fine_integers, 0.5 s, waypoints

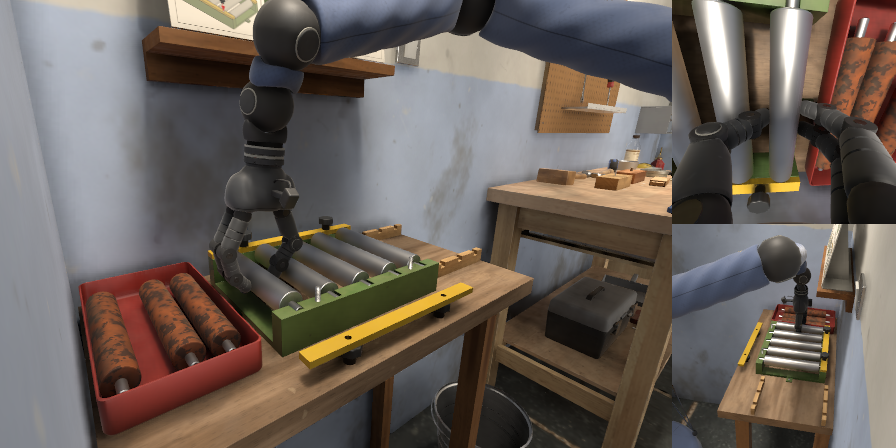R 776 98 61, 6 7 -100, 34 94 9, 33, tips 0 -28 176, 15 28 178, -15 28 178. Base. Camera 391 475 298, 51 -82 -27, -84 -53 2
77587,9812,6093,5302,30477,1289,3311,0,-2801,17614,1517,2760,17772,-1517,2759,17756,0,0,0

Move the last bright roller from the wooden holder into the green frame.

77577,9755,5983,5264,30359,1276,3921,0,-3110,17636,1517,2939,17794,-1517,2937,17777,-3,-4,-5
